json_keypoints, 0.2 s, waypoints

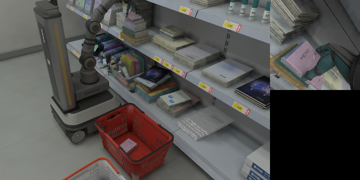R 453 -16 811, -3 -2 -100, 100 1 -3, 81, tips 13 -11 103, 18 84 105, 4 85 106. Base. Camera -598 -1532 1378, 48 68 -56, 82 -58 0
{"arm": {"points": [457.4, -13.4, 930.5, 403.0, -16.1, 812.3, 503.6, -15.2, 808.8], "thumb": [12.9, -11.0, 102.8], "index": [18.0, 84.2, 105.0], "middle": [3.8, 84.8, 105.7]}, "base": [0.0, 0.0, 0.000]}

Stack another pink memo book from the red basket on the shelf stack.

{"arm": {"points": [479.0, -14.1, 921.3, 431.0, -16.5, 802.8, 519.1, -15.7, 799.9], "thumb": [13.2, 8.6, 105.9], "index": [16.9, 71.2, 106.9], "middle": [3.7, 78.3, 105.4]}}
